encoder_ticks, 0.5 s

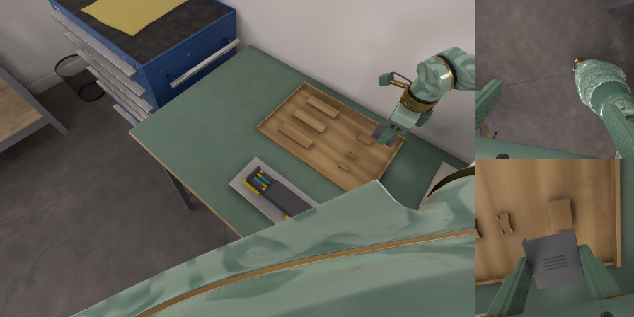R joints 80 93 -113 99 -114 64 -38, 281 -558 953, 0 -1 -100, 47 -88 1, 51. L joints 9 134 -10 99 164 -101 31, 327 492 1335, 0 0 -100, 0 -100 0, 110. Torso joints 460. Base. Head -23 60. Camera 91 -26 1481, 46 -20 -87, -40 -92 0
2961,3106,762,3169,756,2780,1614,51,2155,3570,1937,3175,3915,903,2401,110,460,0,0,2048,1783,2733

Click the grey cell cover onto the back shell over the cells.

2937,3011,792,3422,554,2874,1991,43,2155,3569,1936,3175,3914,904,2401,110,461,0,0,2048,1784,2733
